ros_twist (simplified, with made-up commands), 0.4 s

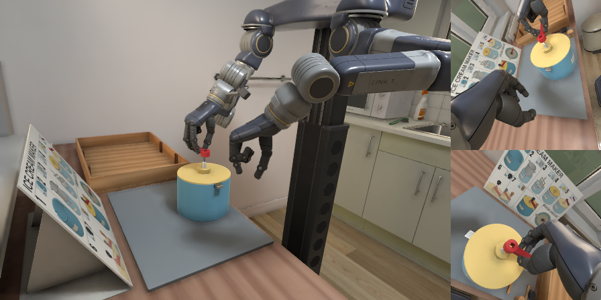R 421 3 197, -1 -1 -100, 100 1 -1, 10, tips 15 33 124, 24 58 126, 6 58 125, -10 42 56, -22 42 51. L 426 249 219, 0 0 -100, -50 87 0, 16, tips 15 -25 125, 15 -69 126, 6 -43 74, -10 -40 66, -21 -39 59. Base. Camera 772 688 445, -51 -80 -31, -85 52 5

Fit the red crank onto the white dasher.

right_twist: {linear: {x: 0.003, y: -0.003, z: -0.025}, angular: {x: 0.00, y: -0.06, z: 0.02}}
right_gripper: {position: 0.000}
right_thumb: {thumb_x: 0.000, thumb_y: 0.000, thumb_z: 0.000}
right_index: {index_x: 0.000, index_y: 0.000, index_z: 0.000}
right_middle: {middle_x: 0.000, middle_y: 0.000, middle_z: 0.000}
right_ring: {ring_x: 0.000, ring_y: 0.000, ring_z: 0.000}
right_little: {little_x: 0.000, little_y: 0.000, little_z: 0.000}
left_twist: {linear: {x: 0.000, y: 0.000, z: 0.000}, angular: {x: 0.00, y: 0.00, z: 0.00}}
left_gripper: {position: 0.016}
left_thumb: {thumb_x: 0.000, thumb_y: 0.000, thumb_z: 0.000}
left_index: {index_x: 0.000, index_y: 0.000, index_z: 0.000}
left_middle: {middle_x: 0.000, middle_y: 0.000, middle_z: 0.000}
left_ring: {ring_x: 0.000, ring_y: 0.000, ring_z: 0.000}
left_little: {little_x: 0.000, little_y: 0.000, little_z: 0.000}
cmd_vel: {linear: {x: 0.000, y: 0.000}, angular: {z: 0.000}}
